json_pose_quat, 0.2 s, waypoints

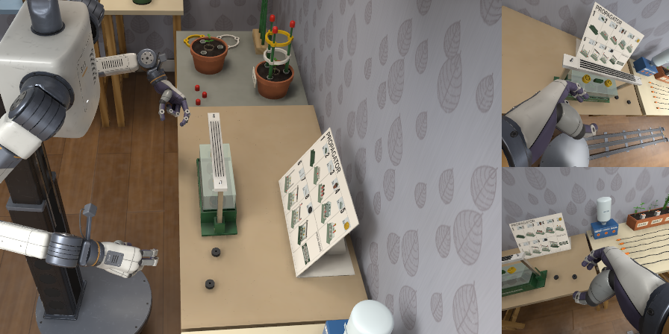R 298 -341 1091, 23 66 -71, 94 -34 -1, 56, tips 15 11 125, 24 82 125, 7 83 125, -10 40 66, -22 39 59. L 310 244 1038, -1 -88 -48, -89 -21 40, 57, tips 15 -12 124, 23 -84 126, 6 -85 126, -10 -40 66, -21 -39 60. Camera 522 -1214 2295, 3 71 -71, 100 2 7
{"right": {"position": [0.298, -0.341, 1.091], "rotation": [0.221, -0.757, -0.532, -0.308], "gripper": 0.056, "thumb": [0.015, 0.011, 0.125], "index": [0.024, 0.082, 0.125], "middle": [0.007, 0.083, 0.125], "ring": [-0.010, 0.040, 0.066], "little": [-0.022, 0.039, 0.059]}, "left": {"position": [0.310, 0.244, 1.038], "rotation": [0.435, 0.733, -0.452, 0.262], "gripper": 0.057, "thumb": [0.015, -0.012, 0.124], "index": [0.023, -0.084, 0.126], "middle": [0.006, -0.085, 0.126], "ring": [-0.010, -0.040, 0.066], "little": [-0.021, -0.039, 0.060]}}

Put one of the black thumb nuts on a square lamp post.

{"right": {"position": [0.298, -0.342, 1.091], "gripper": 0.057, "index": [0.024, 0.083, 0.125], "ring": [-0.010, 0.040, 0.065], "little": [-0.021, 0.039, 0.059]}, "left": {"position": [0.314, 0.185, 1.019], "rotation": [0.475, 0.720, -0.454, 0.222], "gripper": 0.046, "thumb": [0.015, -0.018, 0.124], "index": [0.023, -0.081, 0.126], "middle": [0.006, -0.080, 0.125], "ring": [-0.010, -0.040, 0.064], "little": [-0.022, -0.039, 0.059]}}
